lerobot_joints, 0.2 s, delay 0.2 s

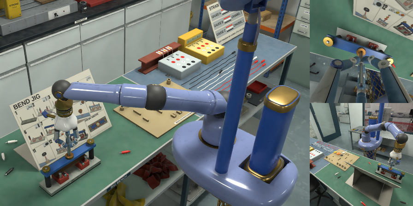R joints -73 67 -62 50 54 86 131, 444 485 177, 0 -1 -100, -17 -99 1, 8, tips 0 -11 146, 10 5 146, -12 7 146. Torso joints 596. Base. Camera -542 1180 1218, 51 -63 -58, -75 -66 5
{"j1.pos": -73.4, "j2.pos": 66.8, "j3.pos": -61.7, "j4.pos": 49.8, "j5.pos": 54.0, "j6.pos": 85.7, "j7.pos": 130.8, "grip.pos": 6, "thumb_x.pos": 0.0, "thumb_y.pos": -11.4, "thumb_z.pos": 145.9, "index_x.pos": 9.6, "index_y.pos": 5.4, "index_z.pos": 145.9, "middle_x.pos": -12.1, "middle_y.pos": 6.9, "middle_z.pos": 146.0, "t1.pos": 595.6, "forward.pos": 0.0, "left.pos": 0.0, "turn_left.pos": 0.0}

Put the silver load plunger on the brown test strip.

{"j1.pos": -74.1, "j2.pos": 68.9, "j3.pos": -60.1, "j4.pos": 53.1, "j5.pos": 54.7, "j6.pos": 81.2, "j7.pos": 129.4, "grip.pos": 0, "thumb_x.pos": 0.0, "thumb_y.pos": 0.4, "thumb_z.pos": 139.4, "index_x.pos": -5.2, "index_y.pos": -3.4, "index_z.pos": 136.2, "middle_x.pos": 3.8, "middle_y.pos": -2.8, "middle_z.pos": 136.1, "t1.pos": 595.7, "forward.pos": 0.0, "left.pos": -0.1, "turn_left.pos": 0.0}
